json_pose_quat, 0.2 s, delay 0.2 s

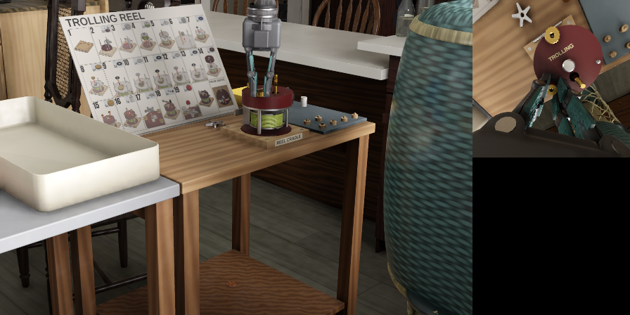R 570 -49 129, 1 1 -100, -80 -60 -1, 16. Camera -363 1101 473, 62 -71 -33, -75 -66 1
{"arm": {"position": [0.570, -0.049, 0.129], "rotation": [0.004, -0.895, 0.446, -0.001], "gripper": 0.016}}

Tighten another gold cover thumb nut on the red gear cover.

{"arm": {"position": [0.571, -0.050, 0.129], "rotation": [0.003, -0.743, 0.669, -0.002], "gripper": 0.008}}
